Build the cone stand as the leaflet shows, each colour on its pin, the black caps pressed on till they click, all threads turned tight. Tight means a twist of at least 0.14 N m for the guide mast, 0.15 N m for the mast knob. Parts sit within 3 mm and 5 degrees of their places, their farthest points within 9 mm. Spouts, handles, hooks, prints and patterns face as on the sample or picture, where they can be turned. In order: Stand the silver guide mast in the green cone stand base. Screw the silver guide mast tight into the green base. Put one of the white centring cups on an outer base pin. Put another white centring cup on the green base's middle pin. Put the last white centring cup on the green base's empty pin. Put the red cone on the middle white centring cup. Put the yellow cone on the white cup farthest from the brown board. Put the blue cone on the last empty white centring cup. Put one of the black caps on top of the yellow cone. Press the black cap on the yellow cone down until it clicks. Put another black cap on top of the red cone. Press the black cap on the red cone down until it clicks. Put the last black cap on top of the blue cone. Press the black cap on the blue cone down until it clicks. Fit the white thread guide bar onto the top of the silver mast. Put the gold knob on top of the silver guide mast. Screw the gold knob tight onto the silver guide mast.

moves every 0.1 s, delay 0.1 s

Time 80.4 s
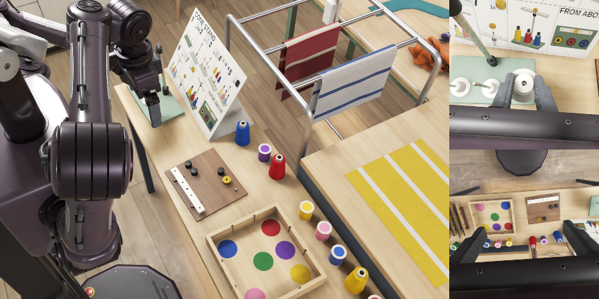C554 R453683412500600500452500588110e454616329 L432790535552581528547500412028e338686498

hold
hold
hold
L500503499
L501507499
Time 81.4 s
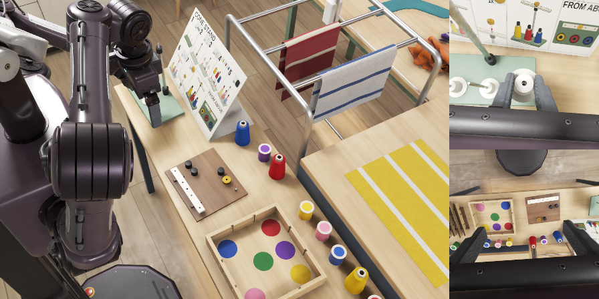C554 R453683412500600500452500588110e454616329 L432796535552581528547500412028e342688500

L499524499501500500500
L500532499
L499537499
L499538499e526517510
L499536499
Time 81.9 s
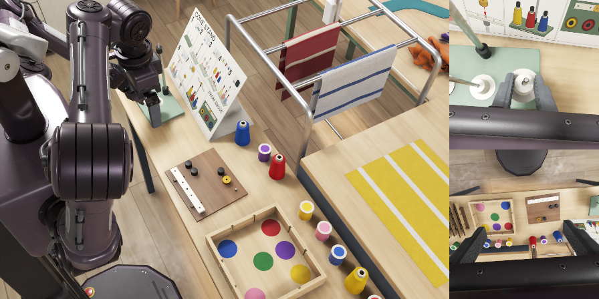C554 R453683412500600500452500588110e454616329 L432814535552581528547500412028e353696505

L500528499
L499521499
L499515499
L499511499
hold
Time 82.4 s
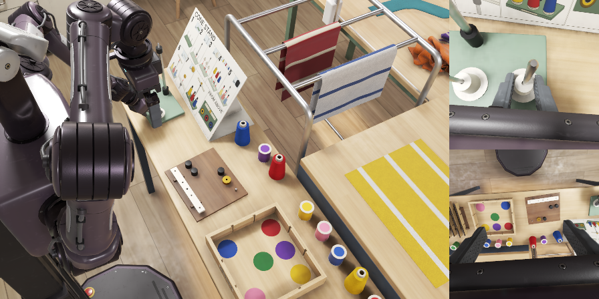C554 R453683412500600500452500588110e454616329 L432826535552581528547501412028e361703506

hold
hold
L499500499500500500514
hold
hold
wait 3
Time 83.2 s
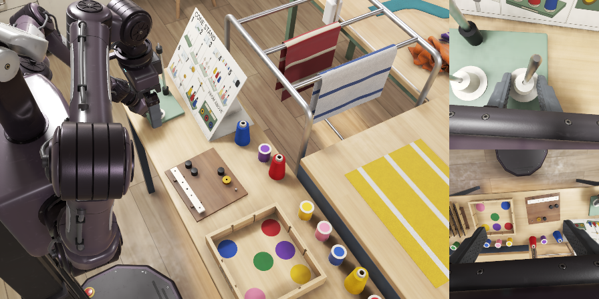C554 R453683412500600500452500588110e454616330 L431826535552581528547501412042e361703506

hold
hold
hold
hold
hold
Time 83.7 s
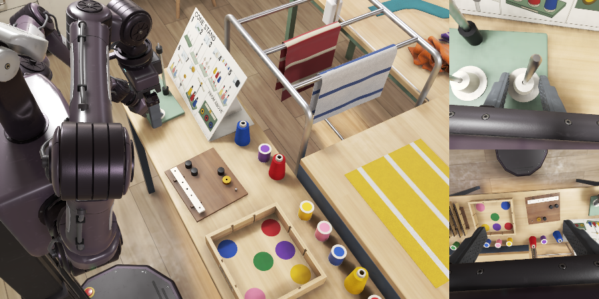C554 R453683412500600500452500588110e454616329 L432826535552581528547501412042e361703506

L500498499
hold
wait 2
L500488498
L500474498
L500459499
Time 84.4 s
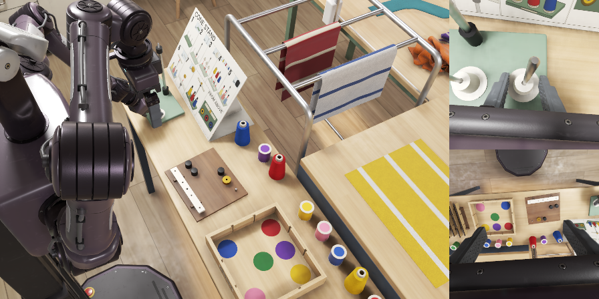C554 R453683412500600500452500588110e454616329 L432823535552581528547501412042e357699506

L501448498500501500526
L506442495
L513444490500502500500
L530461481500503501500
L545480472500504500500
